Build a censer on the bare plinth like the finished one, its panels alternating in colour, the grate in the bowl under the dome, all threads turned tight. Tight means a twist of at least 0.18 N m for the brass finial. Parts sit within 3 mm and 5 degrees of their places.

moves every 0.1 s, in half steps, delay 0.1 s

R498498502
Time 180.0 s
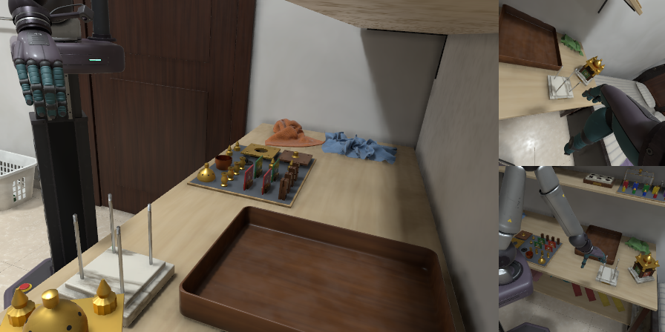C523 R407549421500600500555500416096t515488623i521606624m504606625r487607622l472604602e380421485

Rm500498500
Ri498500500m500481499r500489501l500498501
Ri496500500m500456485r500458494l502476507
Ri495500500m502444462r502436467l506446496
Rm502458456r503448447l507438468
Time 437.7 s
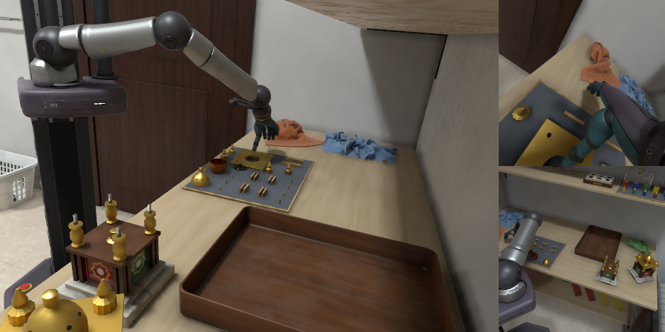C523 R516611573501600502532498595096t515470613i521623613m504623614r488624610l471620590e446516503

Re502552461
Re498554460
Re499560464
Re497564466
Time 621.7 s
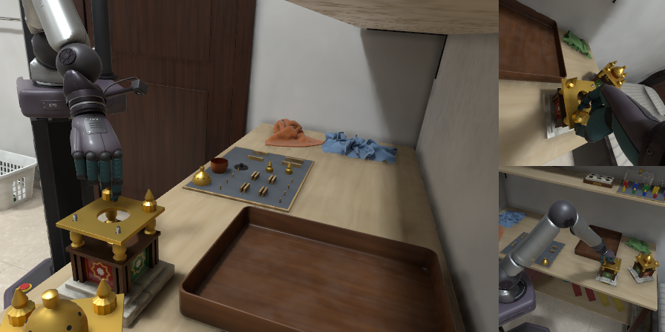C523 R442580394500600500555500417015t508526624i521567626m506545569r490542562l478540556e379466459

Rt498509500i503492499
Rt506511499i496489498
Rt510512498i493488496
Rt511508499i494491497
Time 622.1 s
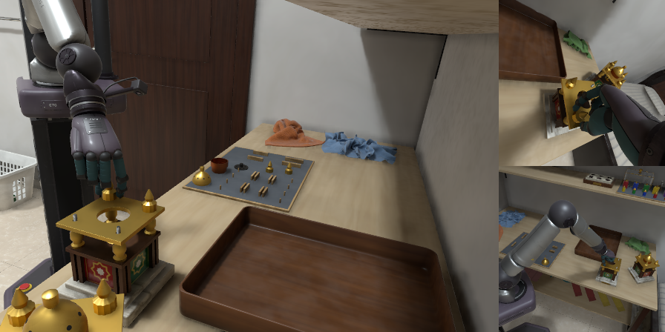C523 R442580394500600500555500417001t500535624i529558625m506545569r490542562l478540556e379466459

hold
Rt511507499i495492497
Rt511508498i494491497
Rt512509497i494491496
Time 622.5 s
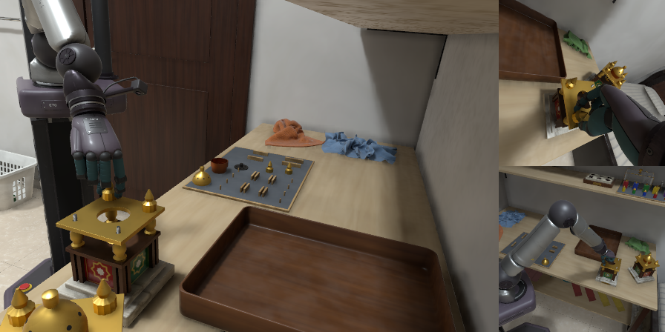C523 R442580394500600500555500417004t504534624i526559626m506545569r490542562l478540556e379466459

Rt511510497i494490496
Rt511511496i495489495
Rt510512496i496488496
Ri498488496
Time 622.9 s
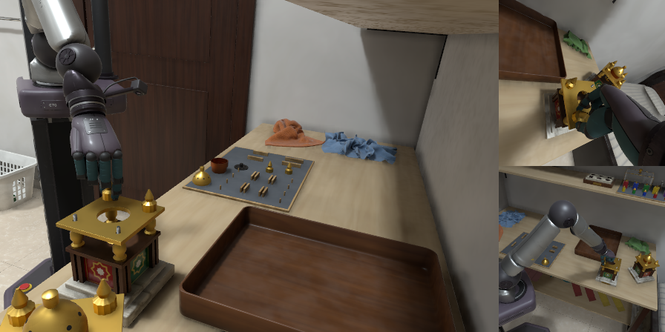C523 R442580394500600500555500417009t511530624i518563626m506545569r490542562l478540556e379466459

Rt502499500i497501500
Rt501496500i499504500
Rt500495499
Rt496497499i504502499
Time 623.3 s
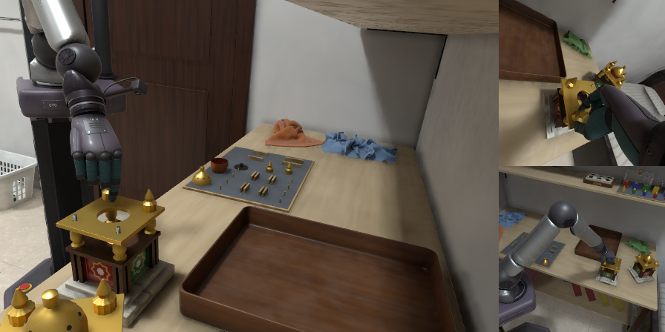C523 R442580394500600500555500417012t514529624i515565626m506545569r490542562l478540556e379466459

Rt490500500i509499500
Rt486505500i513496500
Rt487508500i512493500
Rt494509499i505492499
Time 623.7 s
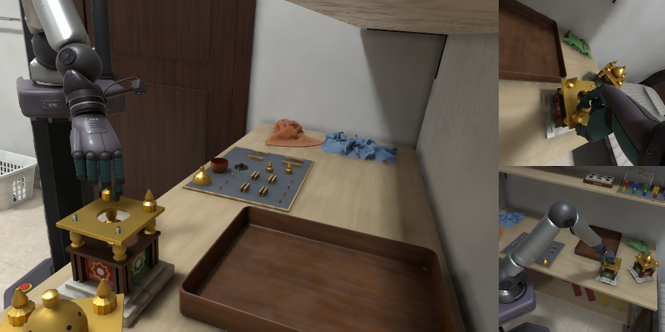C523 R442580394500600500555500417014t505527624i524566626m506545569r490542562l478540556e379466459

Rt503510499i498490498
Rt510512499i494488497
Rt511508500i494491498
Rt511507500
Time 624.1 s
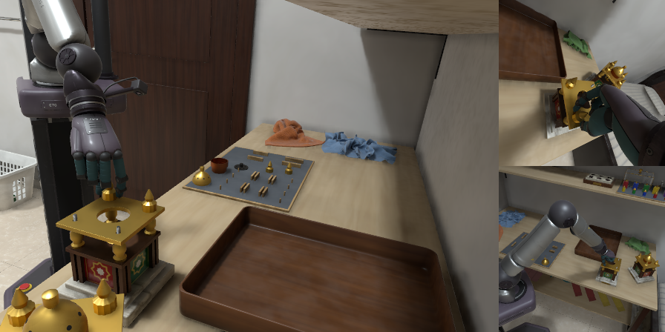C523 R442580394500600500555500417000t501536623i528557625m506545569r490542562l478540556e379466459

Ri495492497
Rt511507498i495491496
Ri494491496
Rt512508497i494491496
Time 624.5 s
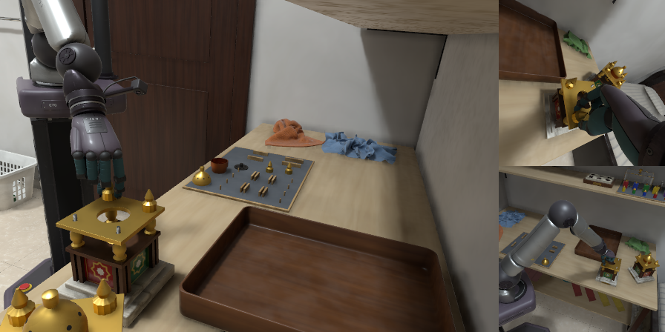C523 R442580394500600500555500417003t504534624i525560626m506545569r490542562l478540556e379466459

Rt512510497i494490496
Rt512511496
Ri497488496
Rt504499499i497500499
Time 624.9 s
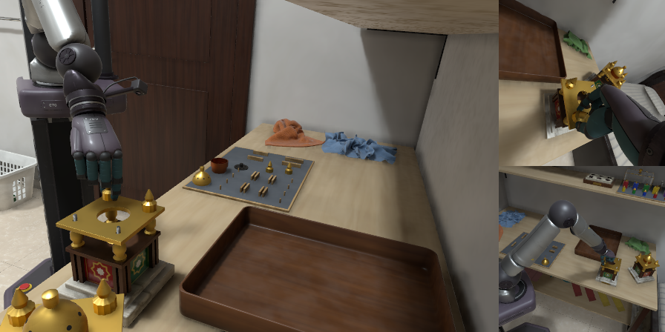C523 R442580394500600500555500417009t511530624i518563626m506545569r490542562l478540556e379466459

Rt502497499i498502499
Rt501496500i499504500
Rt499497500i502503500
Rt493499500i507501500
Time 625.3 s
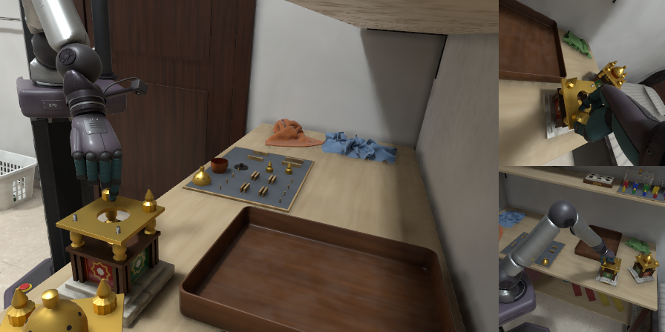C523 R442581394500600500555500417014t514527623i515566625m506545569r490542562l478540556e379466459

Rt488503500i512497500
Rt486507500i513493500
Rt491508500i508492500
Rt500510500i501491499
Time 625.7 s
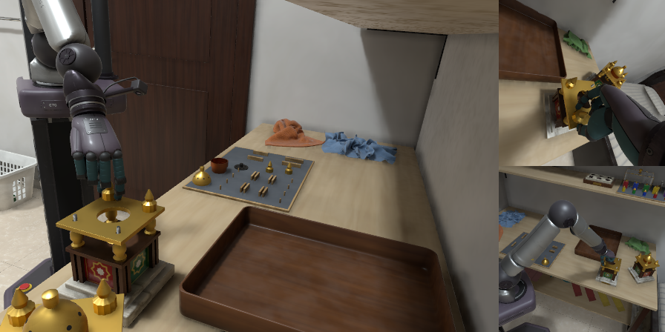C523 R442580394500600500555500417011t503529624i527564626m506545569r490542562l478540556e379466459

Rt507511499i494489497
Rt510512498i493488496
Rt510507499i494491497
Rt511507499
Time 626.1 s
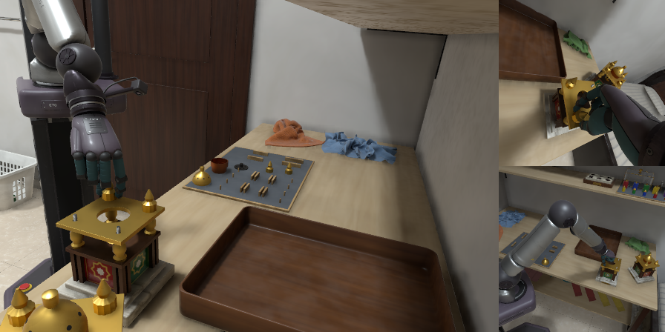C523 R442580394500600500555500417000t501536624i528558625m506545569r490542562l478540556e379466459

Ri495492497
Rt512507498i495491496
Rt512508497i494491496
Rt512509497i494490496
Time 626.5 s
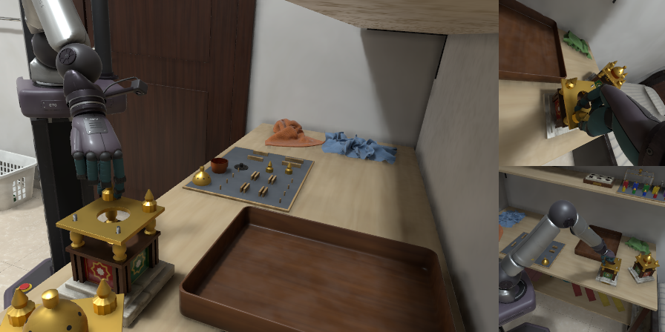C523 R442580394500600500555500417005t505533624i524560626m506545569r490542562l478540556e379466459

Rt512511497i495489496
Rt511512496i496488496
Ri498488496
Rt503499499i497501499
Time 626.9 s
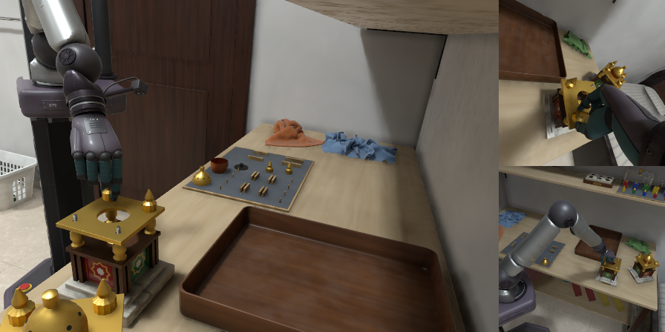C523 R442580394500600500555500417009t511530624i518563626m506545569r490542562l478540556e379466459

Rt501496499i499504499
Ri501504500
Rt495498500i505502500
Rt489501500i510498500
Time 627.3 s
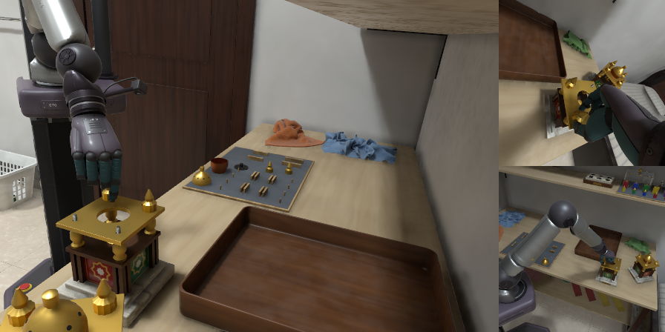C523 R442581394500600500555500417015t514526623i516567625m506545569r490542562l478540556e379466459

Rt486506500i513494500
Rt488507500i511493500
Rt496509500i504492499
Rt505511500i497490498
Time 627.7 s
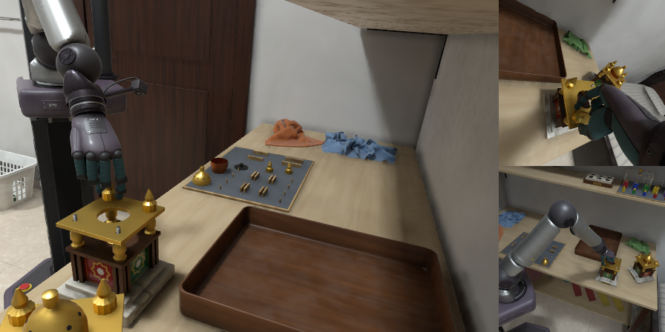C523 R442580394500600500555500417009t500530624i529563626m506545569r490542562l478540556e379466459

Rt510513499i493487497
Rt511508499i494490497
Rt511507499i495491497
Ri495491496
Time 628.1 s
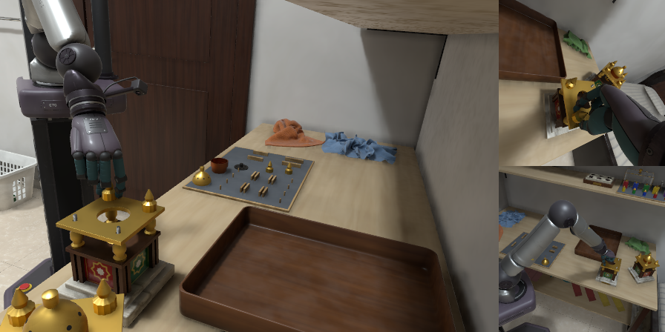C523 R442580394500600500555500417001t502535624i527558626m506545569r490542562l478540556e379466459

Rt511507498i494491496
Rt512508497i494491496
Rt513509497i494490496
Rt513510497i495490496
